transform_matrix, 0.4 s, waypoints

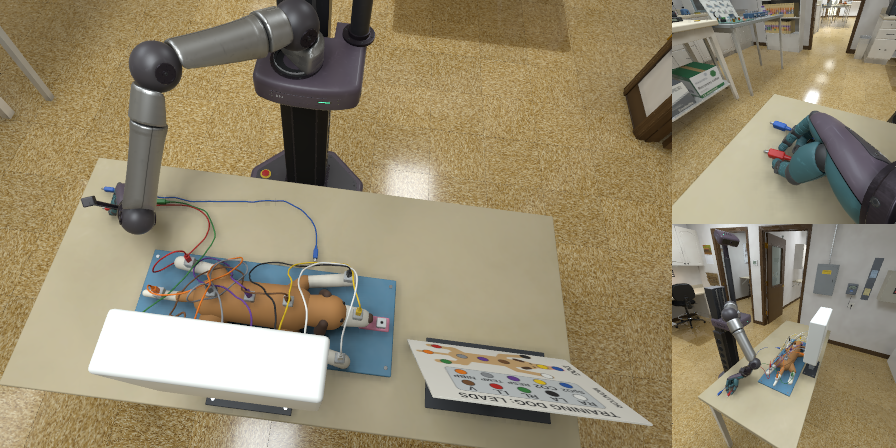R 434 -462 14, 9 -61 -79, -99 -15 0, 5, tips 16 32 124, 15 60 126, 6 44 74, -10 40 66, -21 39 60. Base. Camera 920 159 1079, -44 0 -90, -12 99 5
matrix: 0.116 -0.989 0.091 0.434 -0.777 -0.148 -0.612 -0.462 0.619 0.000 -0.785 0.014; gripper: 0.005; thumb: 0.016 0.032 0.124; index: 0.015 0.060 0.126; middle: 0.006 0.044 0.074; ring: -0.010 0.040 0.066; little: -0.021 0.039 0.060
base: 0.000 0.000 0.000

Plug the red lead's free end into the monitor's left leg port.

matrix: 0.117 -0.989 0.092 0.434 -0.778 -0.149 -0.610 -0.461 0.617 0.000 -0.787 0.012; gripper: 0.000; thumb: 0.016 0.039 0.123; index: 0.017 0.052 0.123; middle: 0.006 0.044 0.073; ring: -0.010 0.041 0.065; little: -0.021 0.039 0.059
base: 0.000 0.000 0.001
